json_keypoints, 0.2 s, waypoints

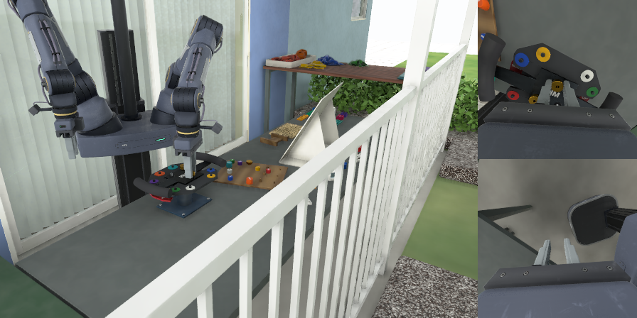R 321 -262 159, 0 0 -100, -96 28 0, 27. L 553 42 123, -1 1 -100, 76 -65 -1, 23. Base. Camera 1524 -305 597, -81 43 -39, 47 88 0
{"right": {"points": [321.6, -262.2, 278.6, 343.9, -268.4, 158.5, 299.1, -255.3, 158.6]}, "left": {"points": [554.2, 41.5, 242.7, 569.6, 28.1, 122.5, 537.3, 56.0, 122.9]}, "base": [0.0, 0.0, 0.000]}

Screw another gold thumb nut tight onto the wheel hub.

{"right": {"points": [321.4, -261.9, 278.3, 343.6, -268.3, 158.3, 298.8, -255.2, 158.4]}, "left": {"points": [553.2, 41.9, 244.2, 556.9, 32.7, 124.2, 550.1, 51.6, 124.2]}}
